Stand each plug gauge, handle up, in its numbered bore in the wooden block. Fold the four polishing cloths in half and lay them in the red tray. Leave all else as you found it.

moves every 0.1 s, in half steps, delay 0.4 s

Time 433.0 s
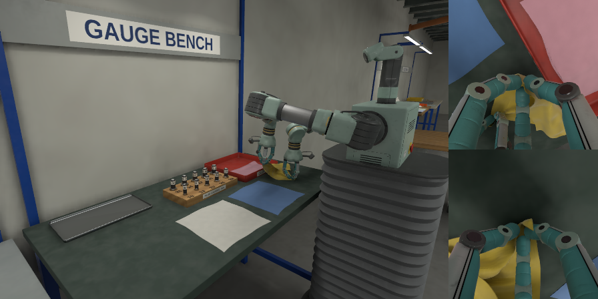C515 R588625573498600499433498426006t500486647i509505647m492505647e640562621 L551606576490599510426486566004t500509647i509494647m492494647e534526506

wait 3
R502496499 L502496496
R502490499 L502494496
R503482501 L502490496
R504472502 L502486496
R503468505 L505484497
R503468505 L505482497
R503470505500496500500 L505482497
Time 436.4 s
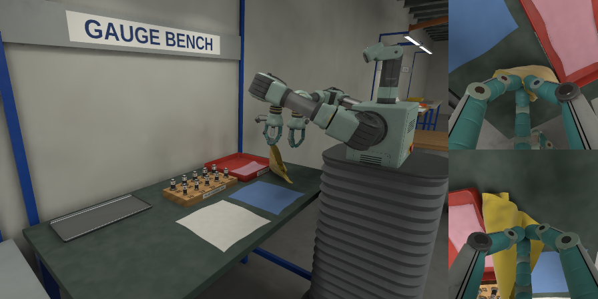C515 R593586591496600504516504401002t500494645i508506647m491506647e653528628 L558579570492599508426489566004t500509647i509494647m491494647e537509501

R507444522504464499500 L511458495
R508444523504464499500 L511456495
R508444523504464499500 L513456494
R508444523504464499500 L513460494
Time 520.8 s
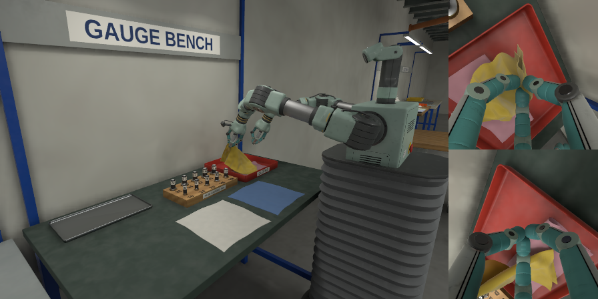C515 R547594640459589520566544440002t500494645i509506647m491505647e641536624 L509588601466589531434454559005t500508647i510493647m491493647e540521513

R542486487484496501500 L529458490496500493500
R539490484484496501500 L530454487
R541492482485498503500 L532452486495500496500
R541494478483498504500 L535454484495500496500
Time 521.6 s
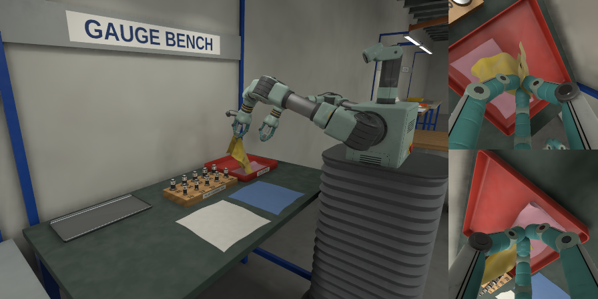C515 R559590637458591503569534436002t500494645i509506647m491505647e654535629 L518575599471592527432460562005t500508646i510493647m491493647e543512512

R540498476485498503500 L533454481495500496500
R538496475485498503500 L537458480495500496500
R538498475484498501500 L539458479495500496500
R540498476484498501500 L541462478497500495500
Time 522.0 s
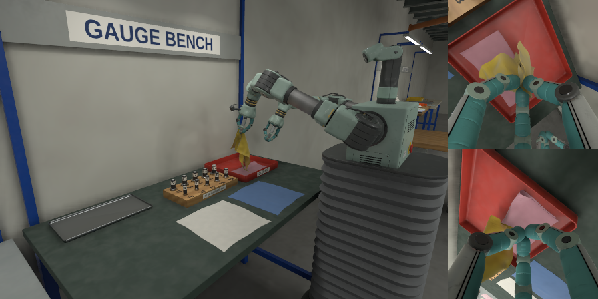C515 R565589633457590494570529435002t500494645i509506647m491505647e661537632 L523568597473593525431463562005t500508646i510493647m491493647e545507511

R538498475485496503500 L541466475497500495500
R538498475485496503500 L542472473496500493500
R538498475485496503500 L545476470
R538498475484498501500 L547478469497500495500
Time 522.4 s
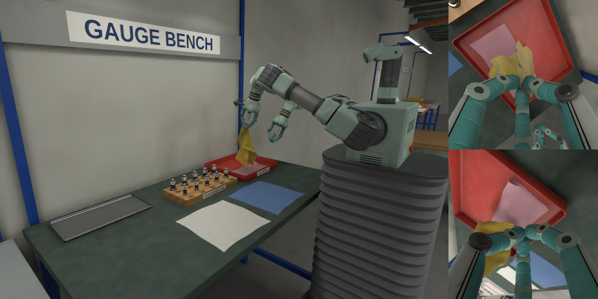C515 R570589630455589487570525433002t500494645i509506647m491505647e668539633 L528562594475594523430466563005t500508646i510493647m491493647e547501510

R538496475485498503500 L548482468497500495500
R538498475485498503500 L547484466497500495500
R538498475485498503500 L547488466495500496500
R538498475484496501500e532508501 L547488466495500496500
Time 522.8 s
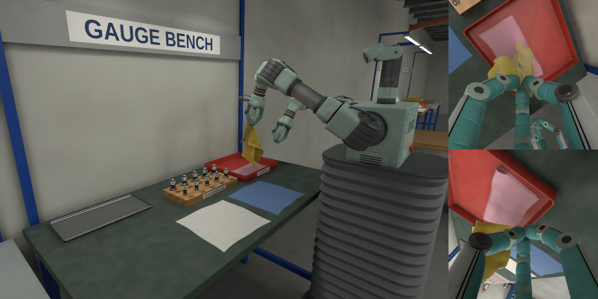C515 R576589626455587479571521433002t500494645i509506647m491505647e675541634 L534557591478595521429469564005t500508646i510493647m491493647e548497507

R538496475484496501500 L547488466495500496500
R538498475484496501500 L549488465497500495500
R538498475485498503500 L549488465497500495500
R538498475483498504500 L549488465497500495500
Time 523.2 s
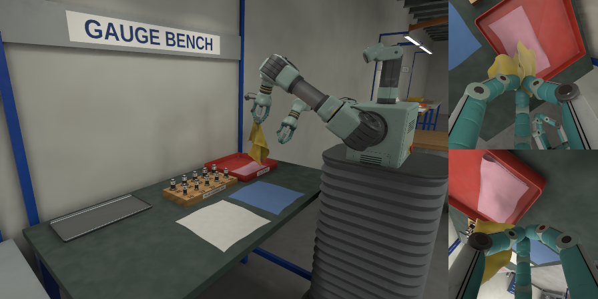C515 R583589622454584471571516432002t500494645i509506647m491505647e681543635 L542555586480596519429472564005t500508646i510493647m491493647e548494504

R538498475485498503500 L547488466
R538498475485498503500 L547488466497500495500
R537498476485496503500 L547488466497500495500
R537498476485496503500 L547488466495500496500
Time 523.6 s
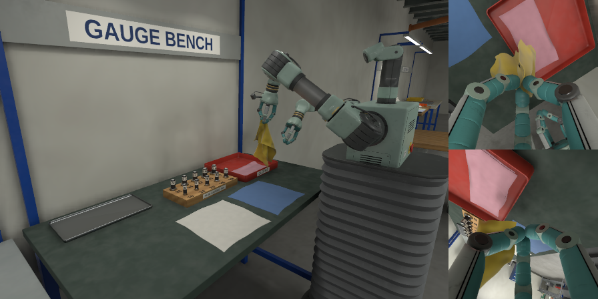C515 R589589618454580462573510432002t500494645i509506647m491505647e687545635 L551553581482597517428476565005t500508646i510493647m491493647e549491501

R533498478487498502500 L547488466495500496500
R528500481488498500500 L547488469
R521498484491498501500 L540490474498500497500
R514498488 L531492477498500497500
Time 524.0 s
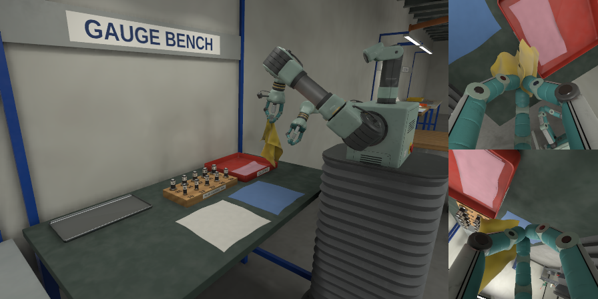C515 R595589615453576456573506432002t500494645i509506647m491505647e694547635 L558552577484598515428478565005t500508646i510493647m491493647e550488499

hold
L508496490
hold
hold
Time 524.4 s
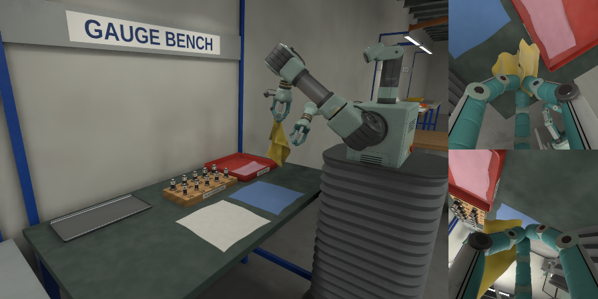C515 R600589612453572449574501433002t500494645i509506647m491505647e698549634 L566550571486598513427481566005t500508646i510493647m491493647e551486497

hold
hold
hold
R499496496
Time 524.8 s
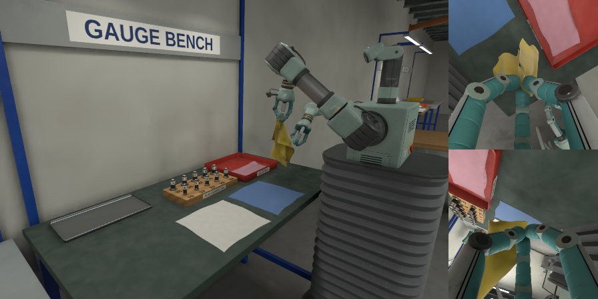C515 R601589611453571448574501433002t500494645i509506647m491505647e699549634 L568550570487598512427482566005t500508646i510493647m491493647e551485497

hold
hold
hold
hold
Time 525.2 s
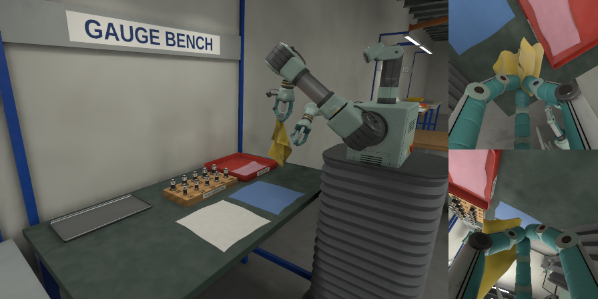C515 R601589611453571448574500433002t500494645i509506647m491505647e699549634 L568549570487598512427482566005t500508646i510493647m491493647e551485497

hold
hold
hold
hold
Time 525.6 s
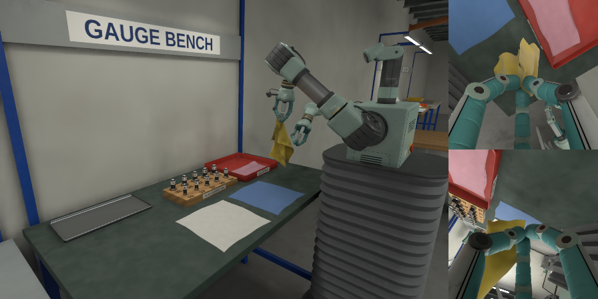C515 R601589611453571448574500433002t500494645i509506647m491505647e699549634 L568549570487598512427482566005t500508646i510493647m491493647e551485497

hold
hold
hold
hold
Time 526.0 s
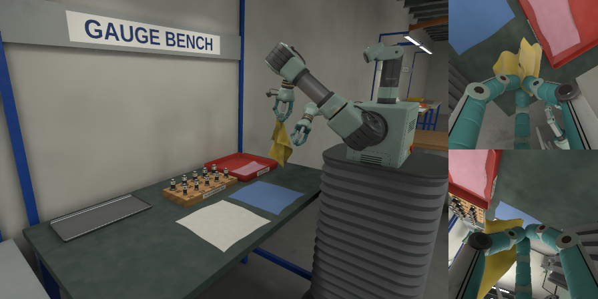C515 R601589611453571448574501433002t500494645i509506647m491505647e699549634 L568549570487598512427482566005t500508646i510493647m491493647e551485497

hold
hold
hold
hold
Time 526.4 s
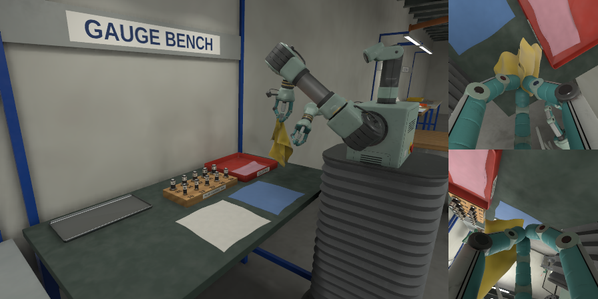C515 R601589611453571448574500433002t500494645i509506647m491505647e699549634 L568549570487598512427482566005t500508646i510493647m491493647e551485497

hold
hold
hold
hold
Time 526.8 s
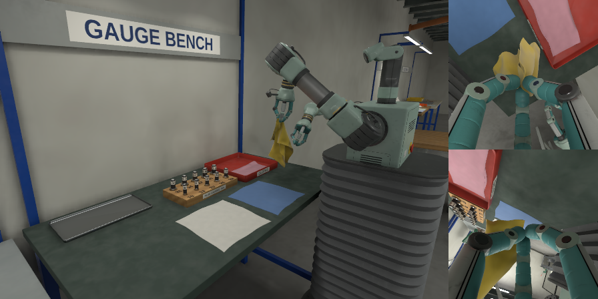C515 R601589611453571448574500433002t500494645i509506647m491505647e699549634 L568549570487598512427482566005t500508646i510493647m491493647e551485497

hold
hold
L501498497501502502500
R499498496498500501500 L501498497501506502500
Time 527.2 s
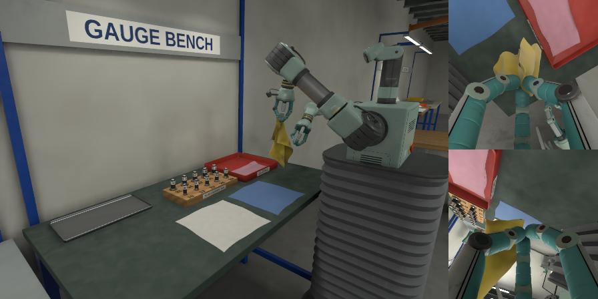C515 R601589611453571448574500433002t500494645i509506647m491505647e699549634 L568549570487598512427482566005t500508646i510493647m491493647e551485497

L502498496499514503500
R500496493 L502498496497520502500
L499498496495528503500
R502494492498500501500 L499498496495532503500
R501494490 L499498496496534505500
R502494489497500502500 L501496497496534505500
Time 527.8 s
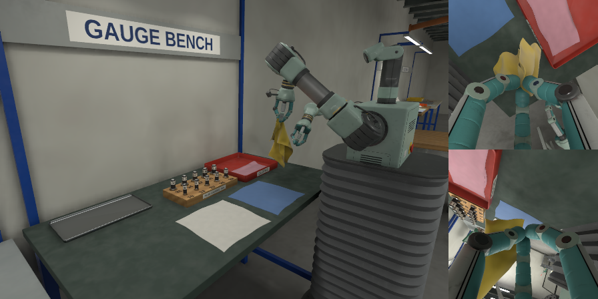C515 R601589611453571448574500433002t500494645i509506647m491505647e699549634 L568550570487598512428482567005t500508646i510493647m491493647e551485497

R501494487498500504500 L501496497496534505500
R501494487496500505500 L501496497496534505500
R501492487 L501498497495534503500
R501492487495500503500 L502498496495534503500
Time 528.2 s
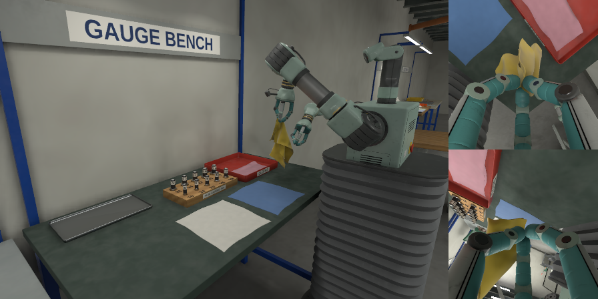C515 R601589610452570447574500433002t500494645i509506647m491505647e700549634 L568550570487598512441483579005t500508646i510493647m490493647e551485497

R501492487495500503500 L499498496495534503500
R501492487495500503500 L499498496498534504500
R500492486496500505500 L499498496498536504500
R500492486 L501498497496536505500
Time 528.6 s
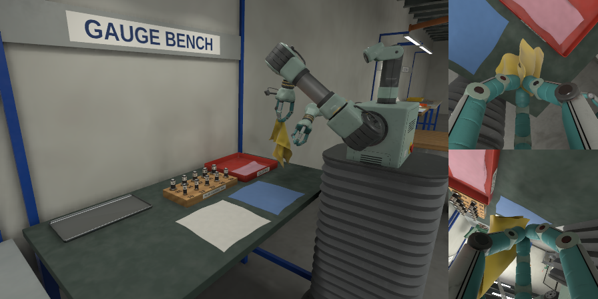C515 R601588608451568446574501433002t500494645i509506647m491505647e700550634 L568549570486598512458483589005t500508646i509493647m490493647e551485497

R500492486496500505500 L501496497496534505500
R501492487 L501496497496534505500
R501494487495500503500 L499496496496534505500
R500494486495500503500 L499498496495534503500
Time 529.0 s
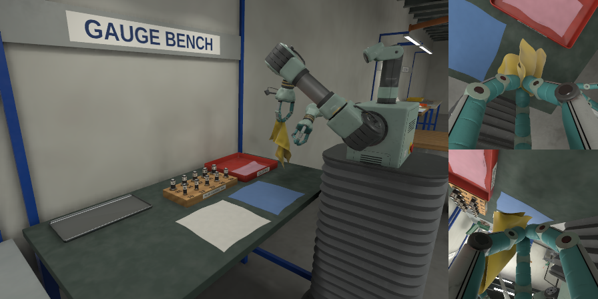C515 R601587607450566444574500433002t500494645i509506647m491505647e701550634 L568550570487598512476485596005t500508646i509493647m490493647e551486497

R500494486 L499498496495534503500
R500492486496500505500 L501498497495534503500
R503492486 L502498496496534505500
R503492486496500505500 L502498496496534505500
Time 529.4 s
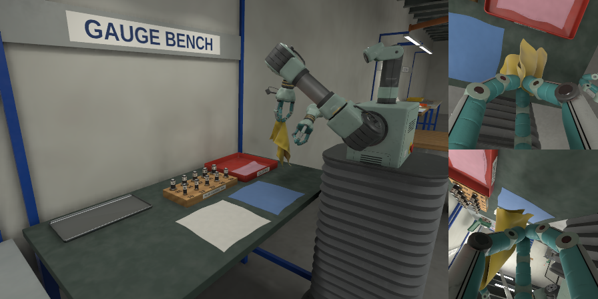C515 R601587605448563443574500433002t500494645i509506647m491505647e702551633 L568549570487598512495487599005t500508646i509493647m490494647e551486497

R501492487 L501498494496534505500
R501492487495500503500 L499496496496536505500
R501494487 L499496496495536503500
R501494487495500503500 L501496497495534503500
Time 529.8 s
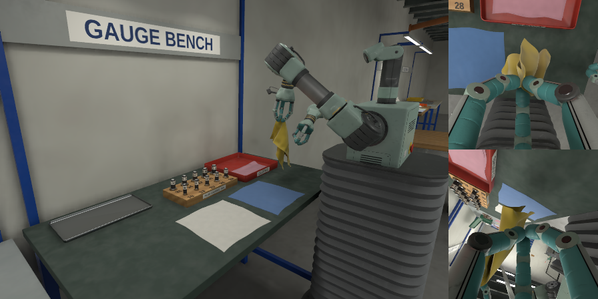C515 R601586603447561441574500433002t500494645i509506647m491505647e703552633 L568549570487598512515490598005t500508646i509493647m490494647e551486497

R501494490 L501498497495534503500
R501494490498500504500 L501498497496534505500
L501498497496532505500
R500496493 L499498496498530504500
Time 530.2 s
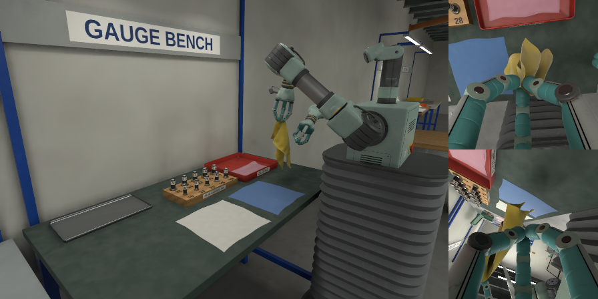C515 R601585602446558440574500433002t500494645i509506647m491505647e704552633 L568549570487598512534493594005t500508646i509493647m490494647e551486497

R500496493 L499498496497522502500
L499498496498516501500
hold
hold
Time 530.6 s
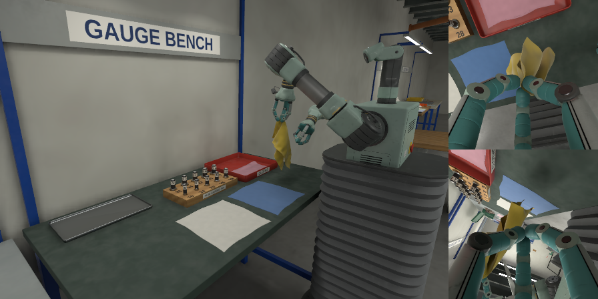C515 R602585601445557439574500433002t500494645i509506647m491505647e704553633 L568549570487598512551496586005t500508646i509493647m490494647e551486497

hold
hold
hold
Rt500491502
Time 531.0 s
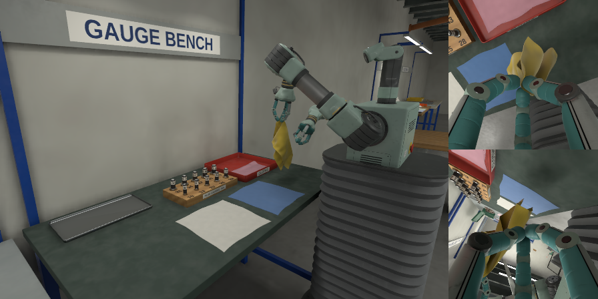C515 R601584600445556439574500433002t500494645i509506647m491505647e705553633 L568549570487598512560498580005t500508646i509493647m490494647e551486497

Rt500492499
Rt500488502
Rt500483504
Rt500481504
Rt500482503
